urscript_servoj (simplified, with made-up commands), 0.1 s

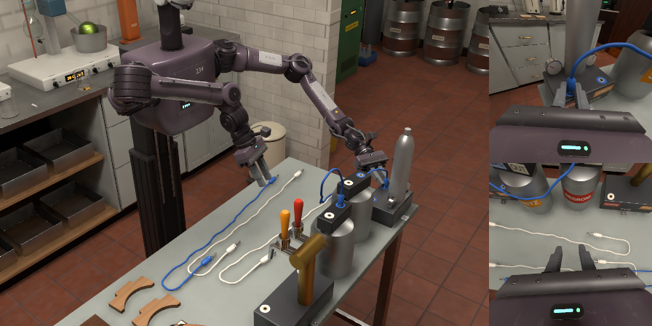R joints 125 31 -120 120 -59 -7 -15, 499 -84 211, 47 8 -88, 19 -98 1, 32. L joints 70 52 -112 63 21 16 -90, 718 315 76, 82 -48 -32, -50 -87 0, 16. Torso joints 762. Base. Camera 1248 -1087 1041, -54 66 -52, 78 63 -2
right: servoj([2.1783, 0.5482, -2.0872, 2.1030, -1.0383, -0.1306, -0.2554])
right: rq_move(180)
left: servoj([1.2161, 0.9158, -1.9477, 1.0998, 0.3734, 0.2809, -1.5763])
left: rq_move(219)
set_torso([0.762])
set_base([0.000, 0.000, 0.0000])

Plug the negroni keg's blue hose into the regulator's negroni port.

right: servoj([2.1838, 0.5521, -2.0847, 2.1154, -1.0426, -0.1328, -0.2479])
left: servoj([1.2540, 0.9392, -1.9597, 1.1484, 0.3243, 0.2550, -1.5826])
left: rq_move(255)
set_base([0.000, 0.000, -0.0001])
